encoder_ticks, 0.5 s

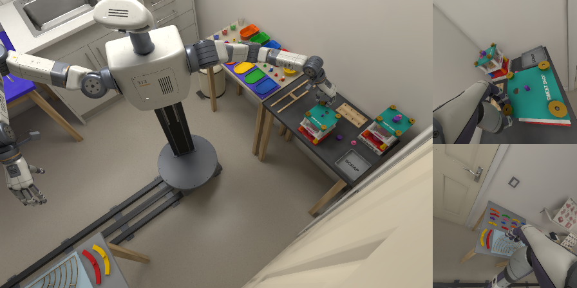R joints 41 123 -40 119 109 -46 8, 390 -488 405, 0 0 -100, 100 0 0, 96, tips 15 -12 123, 21 106 124, 4 106 125, -13 107 122, -28 104 102. L joints -37 46 61 91 49 -66 10, 261 751 164, -1 0 -100, -68 -73 1, 18, tips 15 -29 124, 24 -64 126, 6 -61 125, -10 -40 63, -21 -40 57. Torso joints 788. Base. Camera 891 60 1276, -46 9 -88, 30 95 -6
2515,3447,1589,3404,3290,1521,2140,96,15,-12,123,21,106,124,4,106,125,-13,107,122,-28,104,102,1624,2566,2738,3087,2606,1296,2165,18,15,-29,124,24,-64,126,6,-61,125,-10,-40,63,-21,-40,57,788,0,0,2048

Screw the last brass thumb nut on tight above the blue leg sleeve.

2513,3446,1591,3404,3289,1520,2141,96,15,-12,123,21,106,124,4,106,125,-13,107,122,-28,104,102,1653,2699,2725,2780,3071,1172,1328,3,16,-39,122,23,-58,124,6,-57,123,-10,-40,59,-21,-40,54,788,0,0,2048
